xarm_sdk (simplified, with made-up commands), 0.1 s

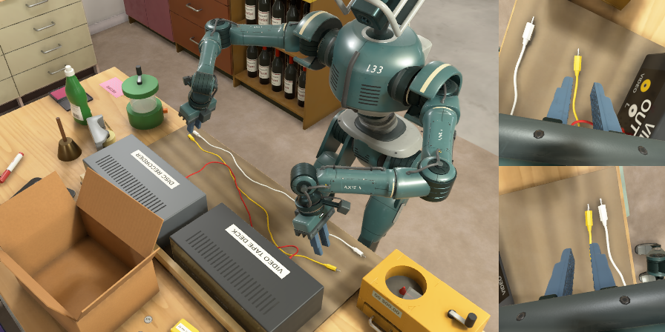R 460 -352 99, 1 -33 -94, -100 -2 0, 21. L 523 248 92, -6 31 -95, 98 18 0, 24. Base. Camera 1202 750 1133, -49 -55 -68, -74 68 -2
right.set_servo_cartesian([459.7, -351.5, 98.9, -179.9, -19.2, -89.0])
right.set_gripper_position(162)
left.set_servo_cartesian([523.4, 248.4, 92.0, -179.8, -18.1, 100.1])
left.set_gripper_position(186)
base.move(0.0, 0.0, 0.0)

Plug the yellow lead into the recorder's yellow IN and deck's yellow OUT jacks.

right.set_servo_cartesian([454.2, -364.5, 92.9, -180.5, -19.2, -95.9])
left.set_servo_cartesian([520.8, 250.4, 89.9, -179.9, -18.6, 106.7])
base.move(0.2, 0.0, 0.0)
